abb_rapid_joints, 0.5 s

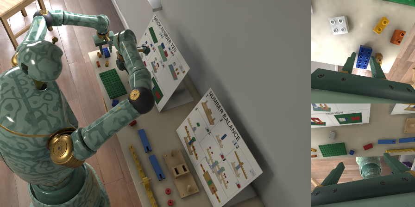R joints 130 11 -96 91 -99 109 -137, 466 4 282, 0 0 -100, 0 -100 0, 110. L joints 103 64 -110 82 116 -83 -59, 532 455 24, 0 2 -100, -98 20 0, 40. Torso joints 225. Base. Camera 94 -888 1374, 29 52 -80, 86 -51 -2
T_ROB_R: MoveAbsJ [130.0,10.9,-95.7,90.6,-98.7,108.8,-136.7], vmax, fine, tool0;
T_ROB_R: g_MoveTo 110.0;
T_ROB_L: MoveAbsJ [102.5,63.5,-109.6,82.0,115.7,-83.3,-58.9], vmax, fine, tool0;
T_ROB_L: g_MoveTo 40.0;
Set_torso [224.6];
Set_base [0.0,0.0,0.0];

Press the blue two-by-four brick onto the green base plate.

T_ROB_L: MoveAbsJ [101.9,63.2,-109.5,81.7,115.4,-82.6,-59.2], vmax, fine, tool0;
T_ROB_L: g_MoveTo 0.0;
